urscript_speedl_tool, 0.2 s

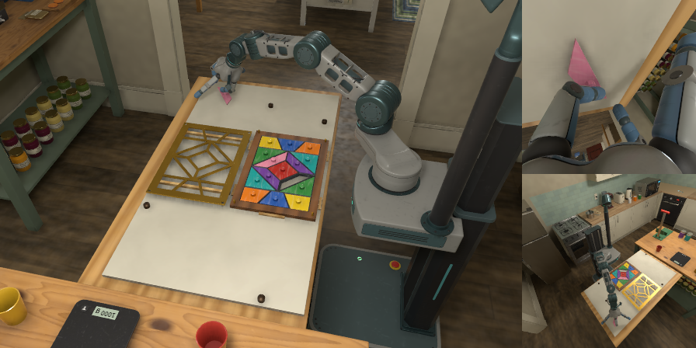R -168 992 1539, -39 84 37, -61 -54 58, 25, tips 0 -22 157, 124 0 138, 0 23 157, -124 0 138. Base. Camera 1894, 0 70 72, 100 0 0

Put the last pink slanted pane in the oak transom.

speedl(in_tool([-0.001, -0.122, -0.077, 0.00, 0.00, 0.00]), a=5)
rq_move(213)
set_thumb([0.000, -0.005, 0.002])
set_index([0.000, 0.000, 0.000])
set_middle([0.000, 0.000, 0.000])
set_ring([0.000, 0.000, 0.000])
set_base([0.000, 0.000, 0.00])
